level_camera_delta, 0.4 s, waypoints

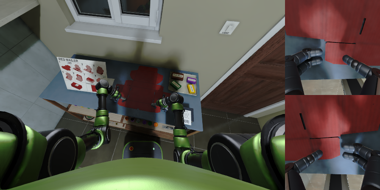R 140 821 336, -9 100 1, 97 9 -21, 45, tips 0 -31 130, 12 30 131, -12 30 131. L -205 822 409, 9 100 -2, 98 -9 -20, 45, tips 0 32 129, 12 -31 130, -12 -30 131. Base. Camera 833, 0 87 50, 100 0 0

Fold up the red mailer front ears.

R500502500500500500499t500500500i500501501m500501501 L501502500500500500501t500500501i500500500m500499501 B500500500
